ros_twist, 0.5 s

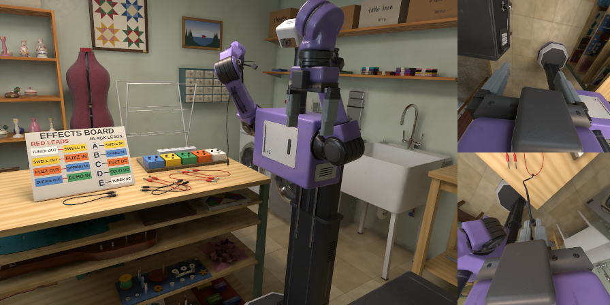R 33 -449 1298, -8 6 -100, -55 -83 0, 11. L 381 394 1304, 0 0 -100, 0 -100 0, 94. Base. Camera 860 868 1413, -49 -83 -26, -86 50 3

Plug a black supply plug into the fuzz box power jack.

right_twist: {linear: {x: -0.001, y: 0.000, z: 0.000}, angular: {x: 0.00, y: 0.00, z: 0.00}}
right_gripper: {position: 0.000}
left_twist: {linear: {x: 0.000, y: 0.000, z: 0.000}, angular: {x: 0.00, y: 0.00, z: 0.00}}
left_gripper: {position: 0.094}
cmd_vel: {linear: {x: -0.130, y: 0.000}, angular: {z: -0.002}}
